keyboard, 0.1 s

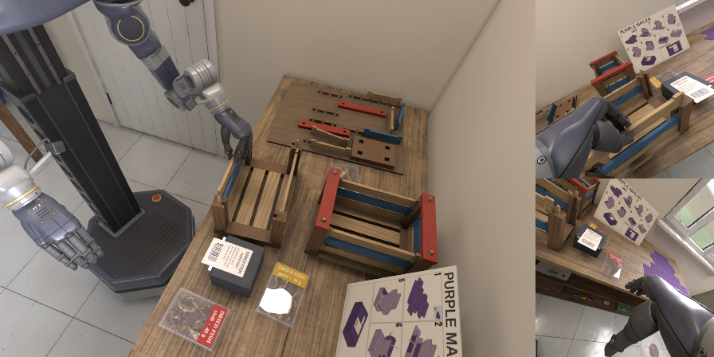R -377 633 306, 0 100 0, 82 0 -57, 96, tips 15 -12 123, 21 106 124, 4 106 125, -13 107 122, -28 104 102. L -55 652 591, -4 96 -29, -93 7 37, 3, tips 15 -37 125, 22 -56 126, 5 -55 126, -12 -51 122, -28 -51 110. Base. Camera 826, 5 78 62, 100 -6 0

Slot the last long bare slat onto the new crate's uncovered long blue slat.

L> f11 x3
